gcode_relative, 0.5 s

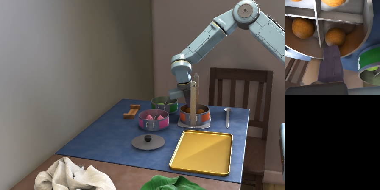R 567 -115 68, -13 -21 -97, 92 35 -20, 0. Camera 290 1201 566, 34 -89 -32, -94 -34 -4

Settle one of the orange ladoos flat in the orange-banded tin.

G91 G1 X-2.2 Y6.6 Z-5.3
